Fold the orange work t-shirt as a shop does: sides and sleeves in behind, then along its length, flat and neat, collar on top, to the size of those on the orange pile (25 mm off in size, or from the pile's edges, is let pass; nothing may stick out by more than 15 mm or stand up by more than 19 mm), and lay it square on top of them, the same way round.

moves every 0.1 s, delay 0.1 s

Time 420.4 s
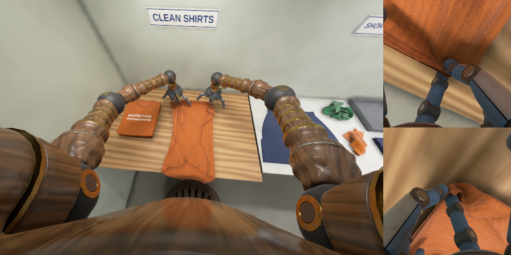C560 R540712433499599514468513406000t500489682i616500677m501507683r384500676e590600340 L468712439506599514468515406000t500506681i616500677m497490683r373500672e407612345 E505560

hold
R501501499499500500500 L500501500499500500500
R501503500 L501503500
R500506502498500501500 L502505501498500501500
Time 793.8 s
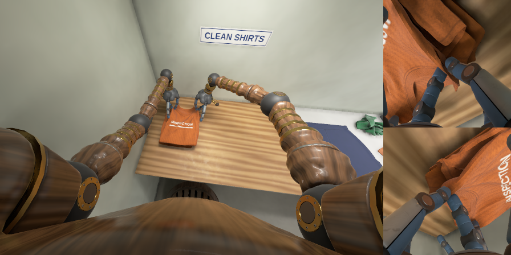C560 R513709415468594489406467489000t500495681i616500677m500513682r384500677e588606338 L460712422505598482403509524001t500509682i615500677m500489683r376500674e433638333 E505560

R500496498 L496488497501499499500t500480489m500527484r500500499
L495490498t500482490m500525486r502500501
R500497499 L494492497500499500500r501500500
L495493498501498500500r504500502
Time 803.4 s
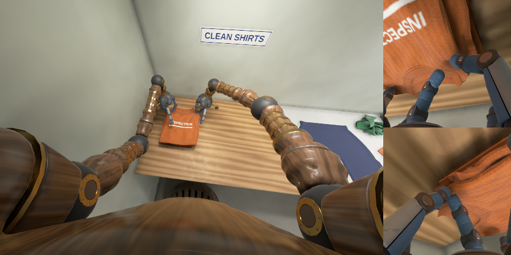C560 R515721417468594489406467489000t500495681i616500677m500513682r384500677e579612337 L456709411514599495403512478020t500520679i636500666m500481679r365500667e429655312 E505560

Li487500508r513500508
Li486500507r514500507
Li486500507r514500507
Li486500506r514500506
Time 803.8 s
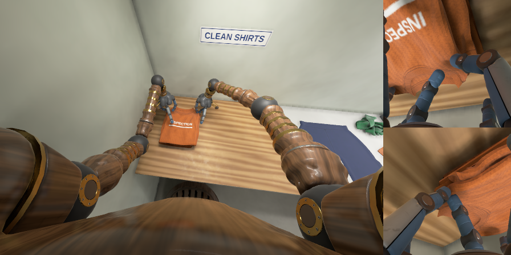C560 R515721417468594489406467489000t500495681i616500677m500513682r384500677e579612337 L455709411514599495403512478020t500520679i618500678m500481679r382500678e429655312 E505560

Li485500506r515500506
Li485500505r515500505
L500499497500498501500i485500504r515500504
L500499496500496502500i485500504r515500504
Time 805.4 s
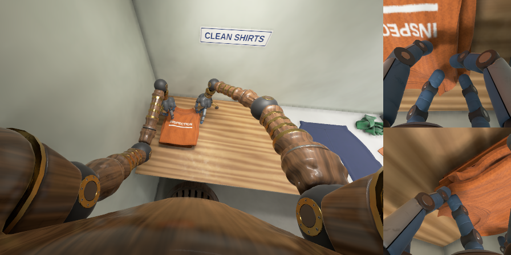C560 R515721417468594489406467489000t500495681i616500677m500513682r384500677e579612337 L453709404502600500418501443018t500518677i542500688m500481679r458500689e432661304 E505560

Lt500503503i489500497r510500497
Lt500504503i493500497r507500497
Li495500497r506500497
Li496500498
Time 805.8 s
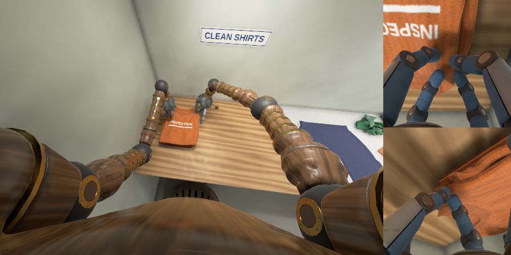C560 R515721417468594489406467489000t500495681i616500677m500513682r384500677e579612337 L453710404500600501421501439018t500519679i528500684m500481679r472500685e433661303 E505560

Li496500497r504500497
Li496500497r504500497
Li496500497r504500497
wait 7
L499509499
L497519500
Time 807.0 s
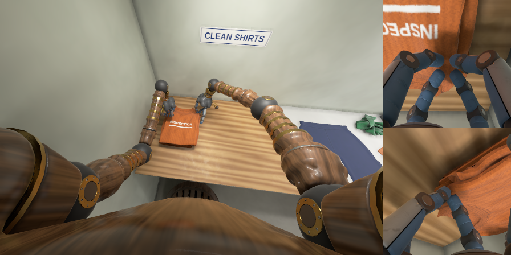C560 R515721417468594489406467489000t500495681i616500677m500513682r384500677e579612337 L453710404500600501421501439019t500519679i520500679m500481679r480500679e433661303 E505560

L497518500
L498511500500500500500
L498508499
L499508499
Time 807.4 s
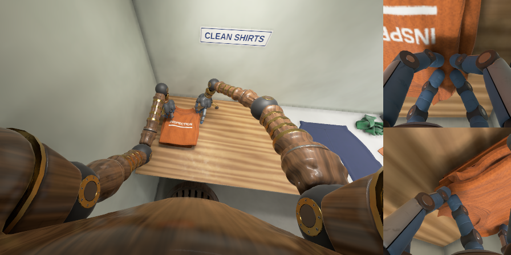C560 R515721417468594489406467489000t500495681i616500677m500513682r384500677e579612337 L452717404500600500421500439019t500519679i520500679m500481679r480500679e433662302 E505560

L499507499
L500506499
L500506499m500499500
L500506499
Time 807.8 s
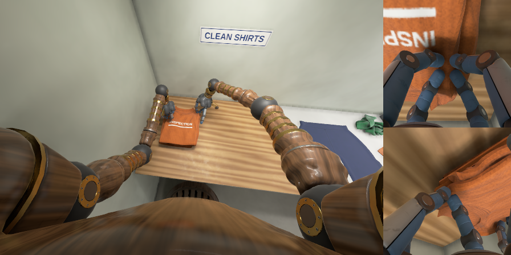C560 R515721417468594489406467489000t500495681i616500677m500513682r384500677e579612338 L452720404500600500421500439019t500519679i520500679m500481679r480500679e433662302 E505560

L500505498
L500505498
hold
hold
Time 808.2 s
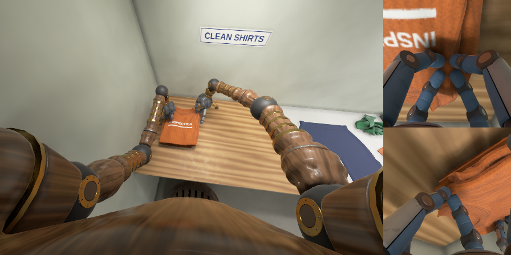C560 R515721417468594489406467489000t500495681i616500677m500513682r384500677e578612338 L451721405501600500421501439018t500519679i519501678m500482678r480500679e433662302 E505560

hold
L500500499
L500495499
L500489498
L500483498
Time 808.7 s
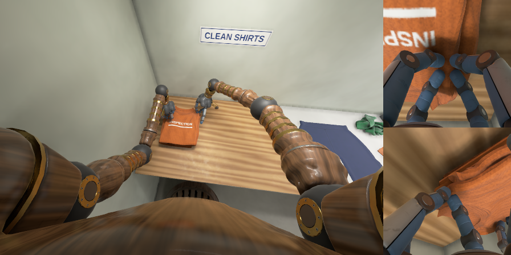C560 R515721417468594489406467489000t500495681i616500677m500513682r384500677e579612338 L452719404501600500421500439019t500519679i519500679m500481678r480500679e433662302 E505560

L500480499
L500480499
L501483499
L501488499
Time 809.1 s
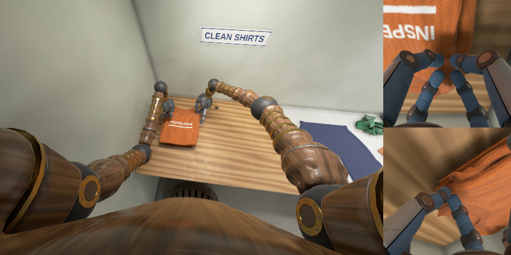C560 R515721417468594489406467489000t500495681i616500677m500513682r384500677e579612337 L451712404500600500421501439019t500519679i520500679m500480678r480500679e432661302 E505560

L500493499
hold
hold
hold
L501500494
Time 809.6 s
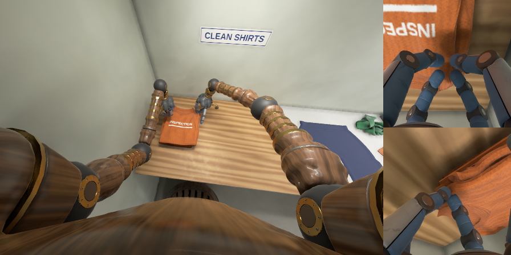C560 R515721417468594489406467489000t500495681i616500677m500513682r384500677e579612337 L451709404500600500421500439019t500519679i520500679m500480678r480500679e432661303 E505560

L501500488
L500500483
L499500480
L500501478
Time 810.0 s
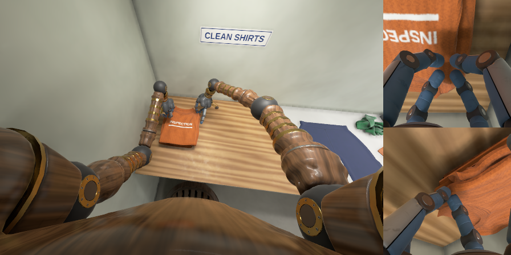C560 R515721417468594489406467489000t500495681i616500677m500513682r384500677e579612337 L452709400500600500421501439019t500519679i520500679m500480678r480500679e433663299 E505560

L500501480
L500500483
L500500487
L500500492
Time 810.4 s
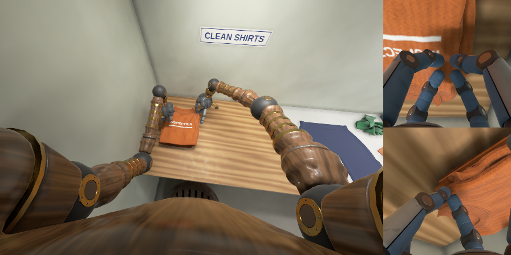C560 R515721417468594489406467489000t500495681i616500677m500513682r384500677e579612338 L451710392500600501421501439019t500519679i520500679m500480678r480500679e434666292 E505560

hold
hold
hold
hold
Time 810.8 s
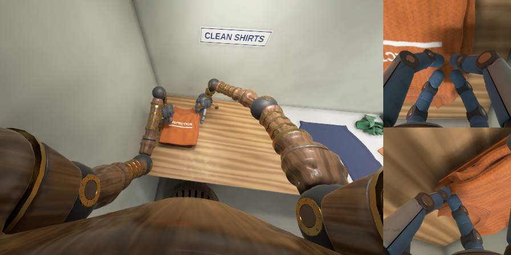C560 R515721417468594489406467489000t500495681i616500677m500513682r384500677e579612338 L451710390500600500421500439019t500519679i520500679m500480678r480500679e434667290 E505560

L500501499
L500502500
L500503500
L500503499
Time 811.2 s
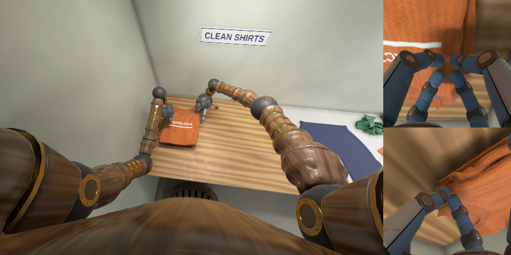C560 R515721417468594489406467489000t500495681i616500677m500513682r384500677e579612338 L451711390500600500421500439019t500519679i520500679m500480678r480500679e434667290 E505560

L500503499
L499503499
L498508500
L497513500
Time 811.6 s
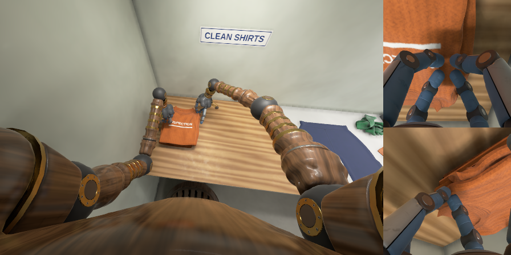C560 R515721417468594489406467489000t500495681i616500677m500513682r384500677e579612337 L451713390500600500421500439019t500519679i520500679m500480678r480500679e434667290 E505560

L497514499
L498512499
L499510499
L499509499
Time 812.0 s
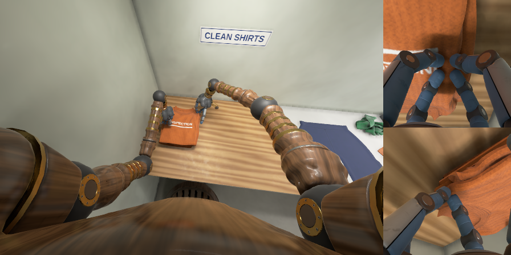C560 R515721417468594489406467489000t500495681i616500677m500513682r384500677e579612337 L450719391500600500421500439019t500519679i520500679m500480678r480500679e434668289 E505560

L500507499
L500505499
hold
L500502498
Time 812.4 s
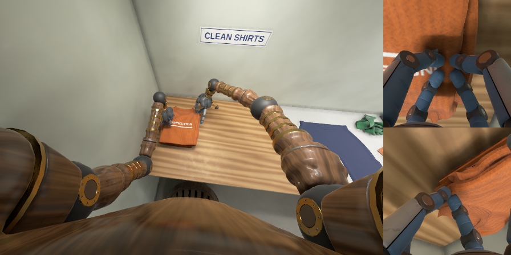C560 R515721417468594489406467489000t500495681i616500677m500513682r384500677e579612338 L449721391500600500421500439019t500519679i520500679m500481678r480500679e434668289 E505560

L500495498
L500488498
L500483499
L500481498e495497507
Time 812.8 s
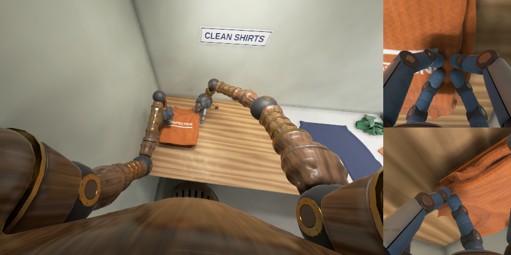C560 R515721417468594489406467489000t500495681i616500677m500513682r384500677e579612337 L449718390500600500421500439019t500519679i520500679m500480678r480500679e434668288 E505560

L500485492
L499490486
L500494483
L499496484
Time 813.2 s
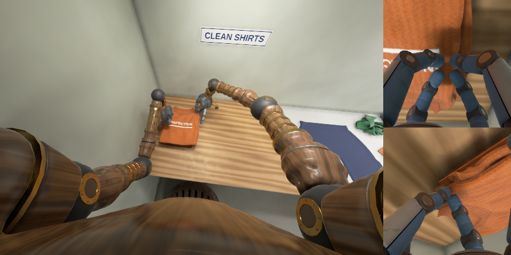C560 R515721417468594489406467489000t500495681i616500677m500513682r384500677e579612337 L449712387500600501421501439019t500519679i520500679m500480678r480500679e433668287 E505560

L499498484
L499499483
L499501483
L499503485
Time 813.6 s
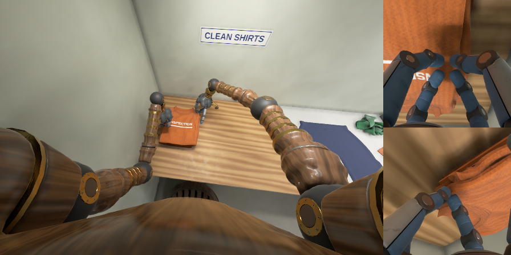C560 R515721417468594489406467489000t500495681i616500677m500513682r384500677e579612338 L449712380500600501421501439019t500519679i520500679m500480678r480500679e434670281 E505560

L499508491
L498513496
L498515499
L498513500
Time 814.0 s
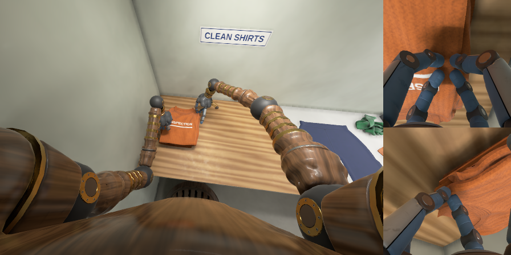C560 R515721417468594489406467489000t500495681i616500677m500513682r384500677e579612338 L448716377500600500421500439019t500519679i520500679m500480678r480500679e435671276 E505560

L498511500
L499509499
L500506499
L500505498
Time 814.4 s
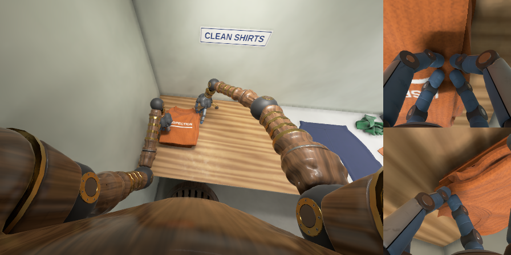C560 R515721417468594489406467489000t500495681i616500677m500513682r384500677e579612338 L447721377500600500421500439019t500519679i520500679m500480678r480500679e435672275 E505560

hold
L500502499
L500496499
L500488498
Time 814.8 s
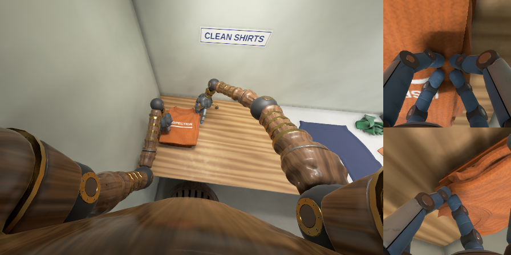C560 R515721417468594489406467489000t500495681i616500677m500513682r384500677e578612338 L447721378500600500421500439019t500519679i520500679m500480678r480500679e435672275 E505560

L500483498
L500481498
L500485492
L500490486
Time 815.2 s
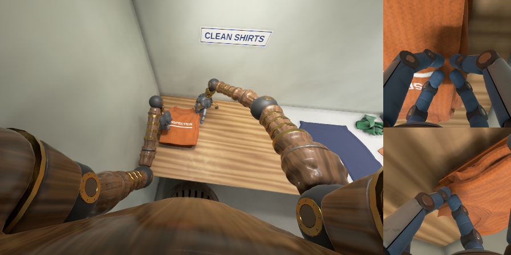C560 R515721417468594489406467489000t500495681i616500677m500513682r384500677e579612338 L447714377500600501421501439019t500519679i520500679m500480678r480500679e435671276 E505560

L499494484
L498496484
L498497484
L499499483
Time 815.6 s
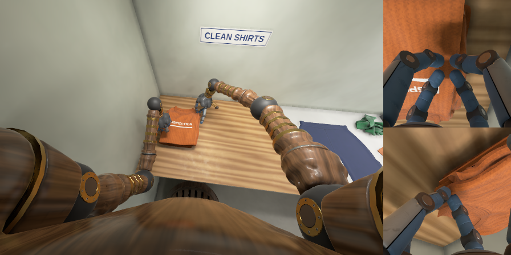C560 R515721417468594489406467489000t500495681i616500677m500513682r384500677e579612338 L446712370500600501421501439019t500519679i520500679m500480678r480500679e437673271 E505560

L499501483
L499504485
L499509491
L498513496
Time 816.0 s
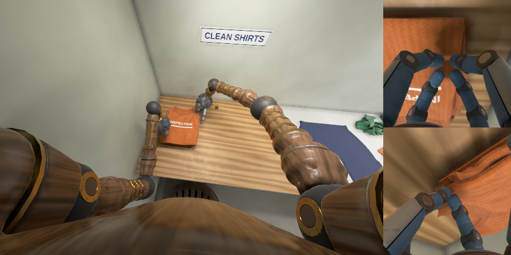C560 R515721417468594489406467489000t500495681i616500677m500513682r384500677e579612338 L446713364500600500421501439019t500519679i520500679m500480678r480500679e438674264 E505560

L498515499
L498514500
L499511499
L500509499
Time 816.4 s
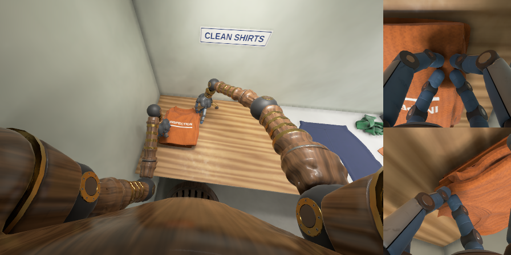C560 R515721417468594489406467489000t500495681i616500677m500513682r384500677e579612338 L445720364500600500421500439019t500519679i520500679m500480678r480500679e439674262 E505560

L501507499
L501505499
L500505499
hold
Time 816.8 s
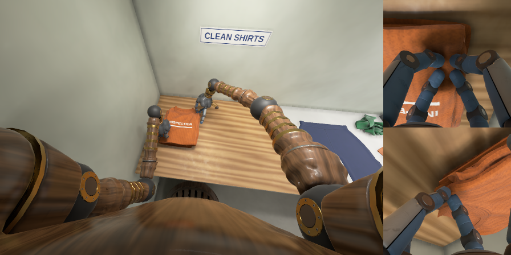C560 R515721417468594489406467489000t500495681i616500677m500513682r384500677e578612338 L445722364500600500421500439019t500519679i520500679m500481678r480500679e439674262 E505560

hold
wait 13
Le495500501
hold
L500504498
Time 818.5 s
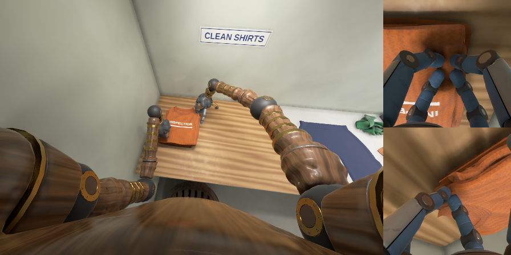C560 R515721417468594489406467489000t500495681i616500677m500513682r384500677e578612338 L445721364500600500421500439019t500519679i520500679m500481678r481500679e439674262 E505560

hold
hold
hold
Le493499502
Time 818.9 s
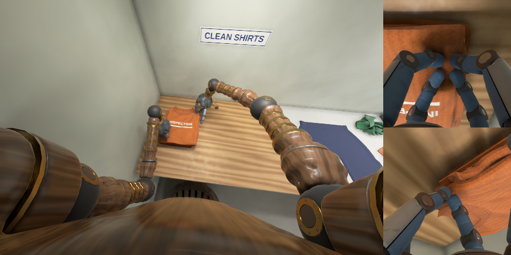C560 R515721417468594489406467489000t500495681i616500677m500513682r384500677e578612338 L445721364500600500421500439019t500519679i520500679m500481678r481500679e438674262 E505560

hold
hold
Le490500502
L500504499
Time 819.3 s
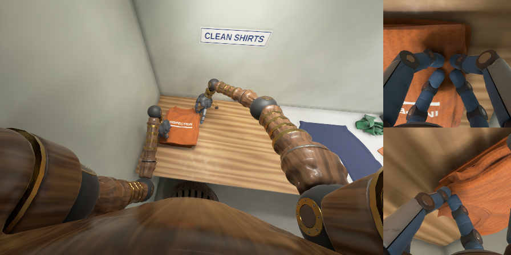C560 R515721417468594489406467489000t500495681i616500677m500513682r384500677e578612338 L445722364500600500421500439018t500519679i520500679m500481678r480500679e438674262 E505560

Le489500502
Le487499502
Le483499503
Le480498503
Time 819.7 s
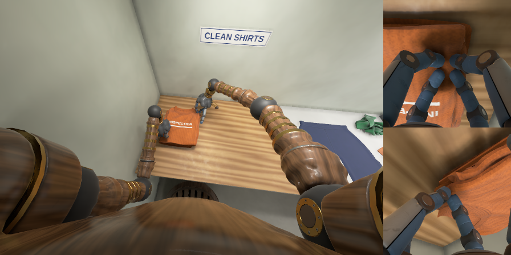C560 R515721417468594489406467489000t500495681i616500677m500513682r384500677e578612338 L445722364500600500421500439018t500519679i520500679m500481678r481500679e434674263 E505560

Le477498504
Le475497504
Le473496505
Le473495506
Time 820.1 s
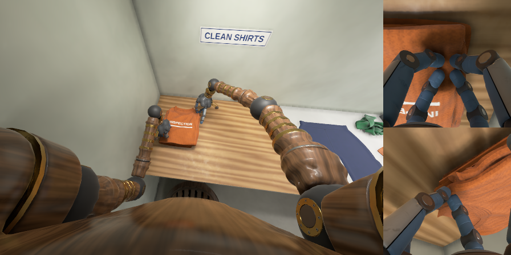C560 R515721417468594489406467489000t500495681i616500677m500513682r384500677e578612338 L445721364500600500421500439018t500519679i520500679m500481678r481500678e425673264 E505560

Le473494507
Le473493508
Le473492508
Le473492509
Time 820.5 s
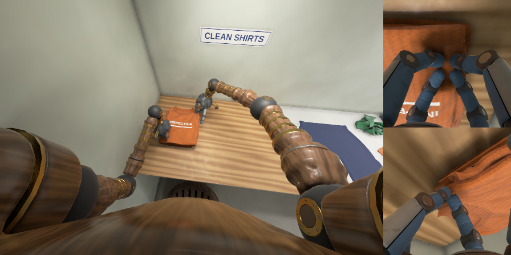C560 R515721417468594489406467489000t500495681i616500677m500513682r384500677e578612338 L445722364500600500421500439018t500519679i520500679m500481678r481500678e414671266 E505560

Le474491510
Le475490510
L500500499
hold
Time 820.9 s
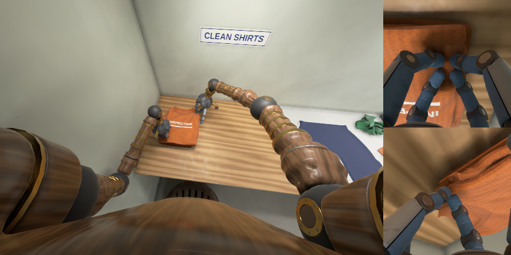C560 R515721417468594489406467489000t500495681i616500677m500513682r384500677e578612338 L445721364500600500421500439018t500519679i519501678m500481678r481500679e407668268 E505560

hold
hold
hold
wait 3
Le513504499
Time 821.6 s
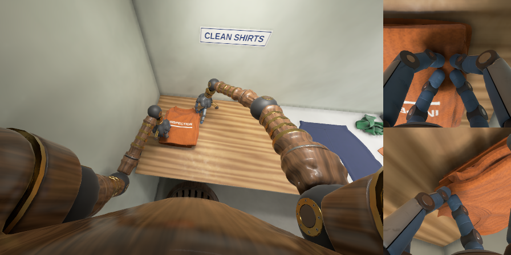C560 R515721417468594489406467489000t500495681i616500677m500513682r384500677e578612338 L445721364500600500421500439019t500519679i519501679m500481678r480500679e407669268 E505560

Le524507496
Le527507495
Le526506496
Le526505497
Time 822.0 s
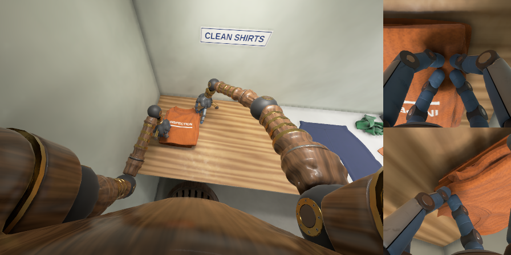C560 R515721417468594489406467489000t500495681i616500677m500513682r384500677e579612338 L445721364501600500421501439019t500519679i520500679m500481678r481500679e415671266 E505560

Le525505497
hold
hold
hold
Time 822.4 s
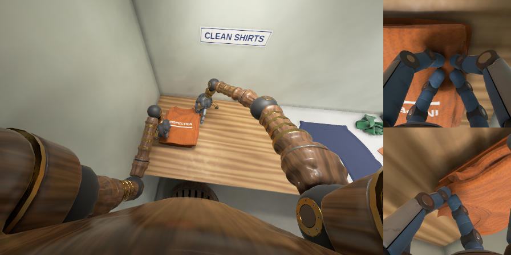C560 R515721417468594489406467489000t500495681i616500677m500513682r384500677e578612338 L445721364501600500421500439019t500519679i520500679m500481678r481500679e425673264 E505560

hold
Rt500524484i502500499m500461472r497500498
R501499498t500506494i514500492m500478484r486500492
R503500499t500492497i521500488m500499494r483500491
R503500499t500487499i521500487m500507497r478500486
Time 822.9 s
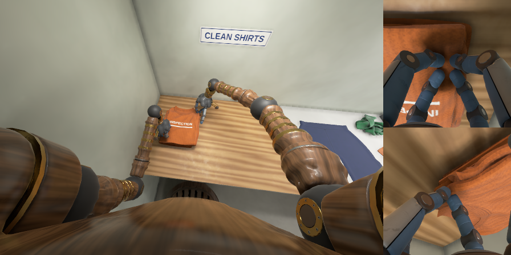C560 R515721417468594489406467489000t500494681i620500675m500512682r380500675e579612338 L445721364500600500421500439019t500519679i520500679m500481678r481500679e425673264 E505560

R503499499t500484500i517500487m500510498r482500487
R503499499t500491500m500509501r488500490
R503499499t500498500i506500495m500504501
R503499499m500500501
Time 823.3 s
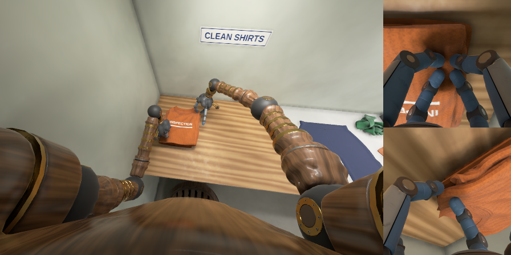C560 R516721417468594489406467489022t500479679i643500660m500520678r357500660e579612338 L445721364500600500421500439019t500519679i520500679m500481678r481500679e425673264 E505560

R503499499
hold
hold
hold
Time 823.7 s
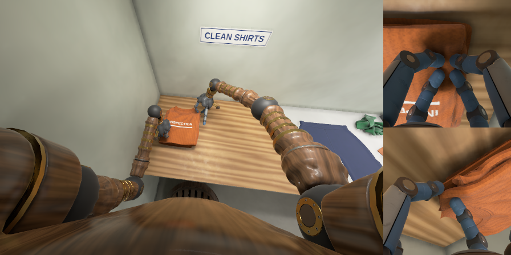C560 R517721418468594489406467489021t500480679i646500657m500520679r355500658e580612338 L445721364500600500421500439019t500519679i520500679m500481678r481500679e425673264 E505560

R500497498 L500499498e502497501
R500490498e494491501 L500492498e502491501
R501482499e494484501 L500484498e498483502
R501476499e495480501 L500478498e496479503
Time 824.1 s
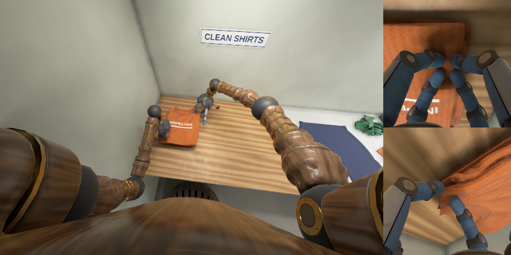C560 R517721417468594489406467489020t500480679i646500657m500520679r354500658e580613337 L445721364500600500421500439019t500519679i520500679m500481678r480500679e426674263 E505560

R500476498e495479501 L500477498e496478503
R500480498e492481501 L500480497e497479502
R500487498e490486501 L500487497e498483501
hold
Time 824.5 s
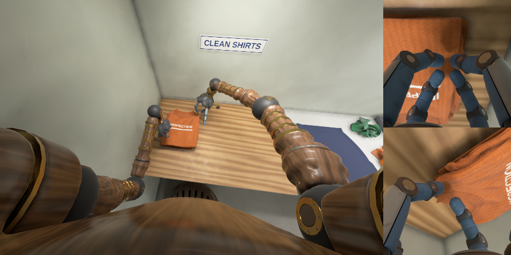C560 R518721418468594489406467489020t500480679i646500657m500520679r354500658e580613338 L445721364500600500421500439019t500519679i520500679m500480678r480500679e426674263 E505560

R500499498
hold
hold
hold
